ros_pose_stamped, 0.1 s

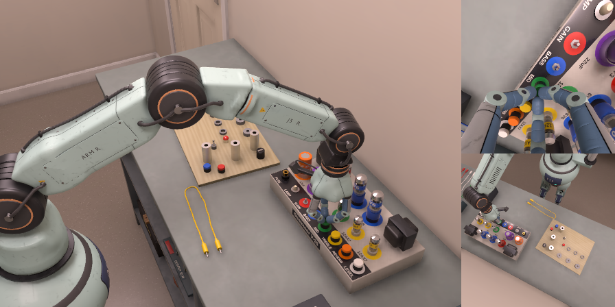R 594 -195 93, -5 0 -100, 100 5 -5, 5, tips 0 -12 145, 8 5 145, -9 5 145. Base. Camera 84 -777 951, 32 68 -66, 89 -46 -4
pose: {position: {x: 0.5944, y: -0.1946, z: 0.0926}, orientation: {x: -0.688, y: -0.725, z: 0.015, w: 0.018}}
gripper: {position: 0.0047}
thumb: {thumb_x: 0.0000, thumb_y: -0.0115, thumb_z: 0.1452}
index: {index_x: 0.0082, index_y: 0.0046, index_z: 0.1447}
middle: {middle_x: -0.0089, middle_y: 0.0050, middle_z: 0.1448}
base: {forward: 0.0000, left: 0.0000, turn_left: 0.000}

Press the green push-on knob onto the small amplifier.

pose: {position: {x: 0.5943, y: -0.1946, z: 0.0829}, orientation: {x: -0.688, y: -0.725, z: 0.016, w: 0.018}}
gripper: {position: 0.0102}
thumb: {thumb_x: 0.0000, thumb_y: -0.0133, thumb_z: 0.1464}
index: {index_x: 0.0114, index_y: 0.0064, index_z: 0.1464}
middle: {middle_x: -0.0113, middle_y: 0.0066, middle_z: 0.1465}
